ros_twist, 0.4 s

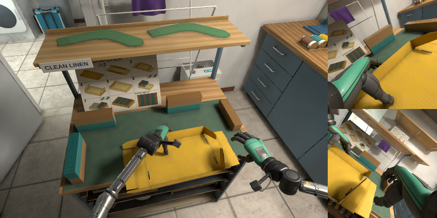R 512 -220 965, 57 10 -82, 80 13 58, 60, tips 15 10 124, 21 84 125, 4 84 126, -12 85 121, -28 87 110. L 645 45 896, 7 -29 -96, -94 31 -16, 96, tips 15 11 122, 21 -105 124, 4 -106 125, -12 -107 121, -28 -104 103. Base. Camera 183 163 1643, 66 -14 -74, -20 -98 1

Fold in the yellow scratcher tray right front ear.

right_twist: {linear: {x: 0.090, y: 0.020, z: 0.014}, angular: {x: -0.14, y: 0.94, z: -0.06}}
right_gripper: {position: 0.059}
right_thumb: {thumb_x: 0.000, thumb_y: 0.000, thumb_z: 0.000}
right_index: {index_x: 0.000, index_y: 0.000, index_z: 0.000}
right_middle: {middle_x: 0.000, middle_y: 0.000, middle_z: 0.000}
right_ring: {ring_x: 0.000, ring_y: 0.000, ring_z: 0.000}
right_little: {little_x: 0.000, little_y: 0.000, little_z: 0.000}
left_twist: {linear: {x: 0.000, y: 0.000, z: 0.000}, angular: {x: 0.00, y: 0.00, z: 0.00}}
left_gripper: {position: 0.096}
left_thumb: {thumb_x: 0.000, thumb_y: 0.000, thumb_z: 0.000}
left_index: {index_x: 0.000, index_y: 0.000, index_z: 0.000}
left_middle: {middle_x: 0.000, middle_y: 0.000, middle_z: 0.000}
left_ring: {ring_x: 0.000, ring_y: 0.000, ring_z: 0.000}
left_little: {little_x: 0.000, little_y: 0.000, little_z: 0.000}
cmd_vel: {linear: {x: 0.000, y: 0.000}, angular: {z: 0.000}}
